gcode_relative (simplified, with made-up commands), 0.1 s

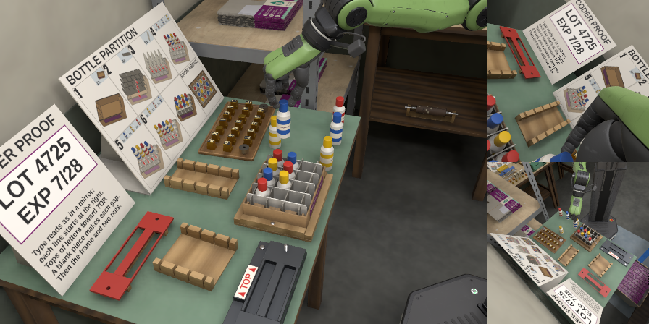R 501 -297 193, -2 -17 -98, 99 -17 1, 6, tips 15 32 124, 16 60 125, 7 45 63, -10 43 55. Base. Camera 808 456 688, -22 -75 -62, -95 31 -5

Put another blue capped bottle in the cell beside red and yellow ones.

G91 G1 X9.8 Y19.8 Z1.8 A-0.1 B0.0 C3.7 S0.0
